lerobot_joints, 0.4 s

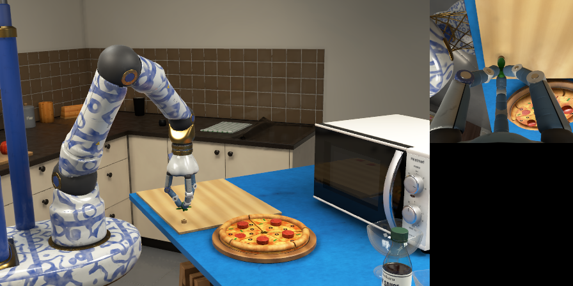R joints -109 -31 -91 133 -39 54 75, 367 26 72, -1 1 -100, 86 -52 -1, 7, tips 0 -12 146, 10 6 146, -10 6 146. Torso joints 587. Base. Camera -159 -1321 579, 41 88 -22, 90 -43 -2
{"j1.pos": -109.4, "j2.pos": -31.3, "j3.pos": -90.9, "j4.pos": 132.6, "j5.pos": -39.3, "j6.pos": 54.2, "j7.pos": 75.1, "grip.pos": 5, "thumb_x.pos": 0.0, "thumb_y.pos": -12.1, "thumb_z.pos": 145.7, "index_x.pos": 10.1, "index_y.pos": 6.2, "index_z.pos": 145.9, "middle_x.pos": -9.5, "middle_y.pos": 5.6, "middle_z.pos": 146.1, "t1.pos": 586.7, "forward.pos": 0.0, "left.pos": 0.0, "turn_left.pos": 0.0}

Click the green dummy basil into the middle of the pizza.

{"j1.pos": -109.1, "j2.pos": -31.2, "j3.pos": -90.4, "j4.pos": 132.4, "j5.pos": -38.9, "j6.pos": 54.7, "j7.pos": 74.9, "grip.pos": 5, "thumb_x.pos": 0.0, "thumb_y.pos": 5.5, "thumb_z.pos": 135.4, "index_x.pos": -11.9, "index_y.pos": -6.6, "index_z.pos": 129.7, "middle_x.pos": 13.5, "middle_y.pos": -7.1, "middle_z.pos": 129.0, "t1.pos": 586.7, "forward.pos": 0.0, "left.pos": 0.0, "turn_left.pos": 0.0}
